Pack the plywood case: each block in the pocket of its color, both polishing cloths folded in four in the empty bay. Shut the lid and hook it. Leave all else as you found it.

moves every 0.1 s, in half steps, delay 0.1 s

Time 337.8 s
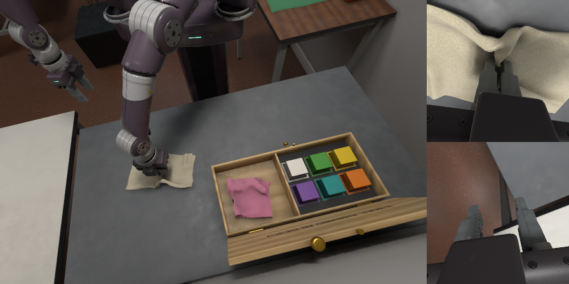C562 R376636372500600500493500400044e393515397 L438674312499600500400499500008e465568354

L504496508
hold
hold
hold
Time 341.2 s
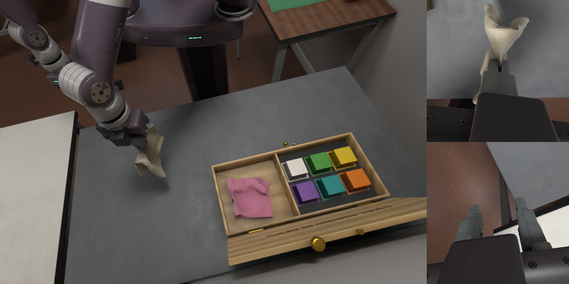C562 R376636372500600500493500400044e393515397 L442623312500600501400500500003e473531363

hold
hold
hold
hold
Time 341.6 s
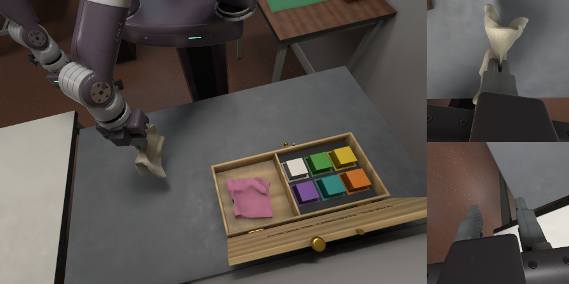C562 R376636372500600500493500400044e393515397 L442623312500600501400500500003e473531363

hold
hold
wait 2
L521498498498498499500
L545498492498496499500
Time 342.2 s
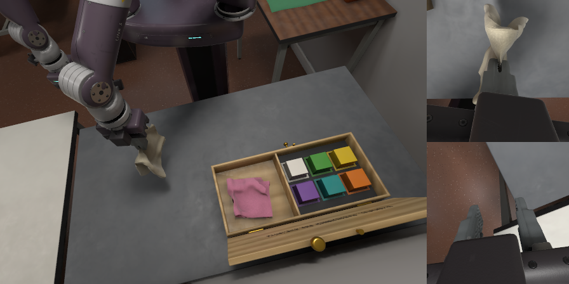C562 R376636372500600500493500400044e393515397 L443623312500600501400500500003e474531363

L567496483499494502500
L582494476497494501500
L590490475498492499500
L592492476498492499500
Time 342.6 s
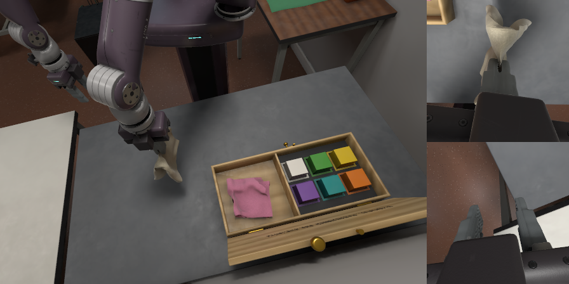C562 R376636372500600500493500400044e393515397 L460622307500600499400500494003e483527361

L592492476497492498500
L592492476497492498500
L590492475496492499500
L590492475496492499500
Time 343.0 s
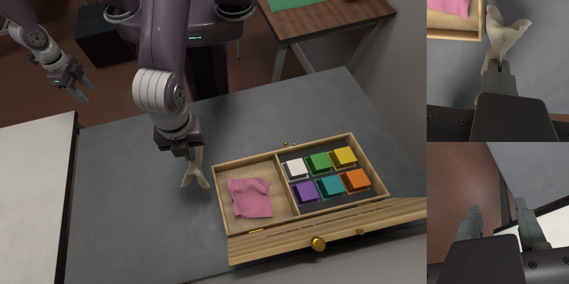C562 R376636372500600500493500400044e393515397 L480621301500600497401500488003e493525360

L593492474497492498500
L591492473497492498500
L590492475497492498500
L589494477498494499500
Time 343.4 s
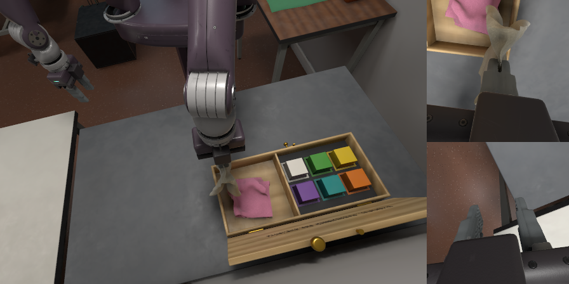C562 R376636372500600500493500400044e393515397 L500619295501600495402500482003e503526357

L584504480498494499500
L580516487500494500500
L568528493503496499500
L557538498504498501500
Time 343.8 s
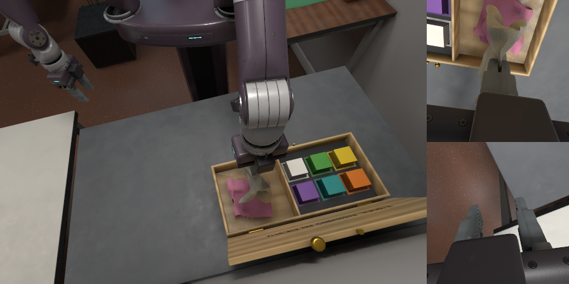C562 R376636372500600500493500400044e393515397 L518623292501600496402500479003e512530354

L551540504504500501500
L547540506503500499500
L546540507503500499500
L539542507
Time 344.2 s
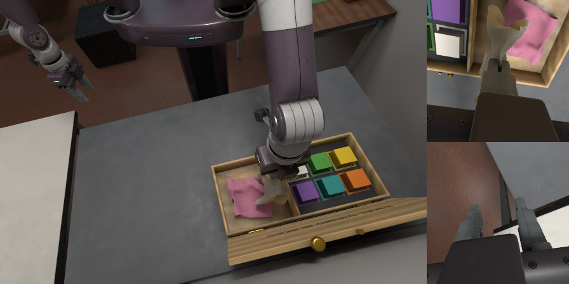C562 R376636372500600500493500400044e393515397 L529632292500600499402500479003e519537350

L513546502501500498500
L487548498
L467548494
L457546492
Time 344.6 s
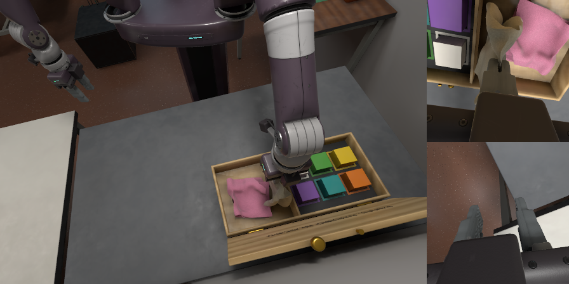C562 R376636372500600500493500400044e393515397 L527644292500600500402500479003e518545347

L454546493
L451546493
L454544493499500502500
L454542493
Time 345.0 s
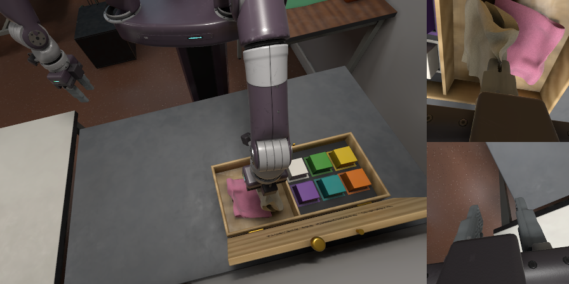C562 R376636372500600500493500400044e393515397 L517654289500600501402500479003e513553343

L456540494
L460536494
L461534493
L464532492
